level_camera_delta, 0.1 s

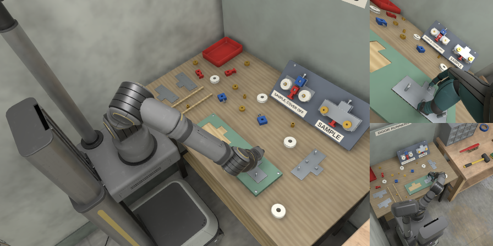R 78 861 496, -10 98 14, 82 0 58, 29, tips 13 10 105, 13 65 105, 5 38 53. Base. Camera 891, -13 77 62, 99 17 0

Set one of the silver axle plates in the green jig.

R500497500500500500503t500499500i500502500m500500500 B500500500
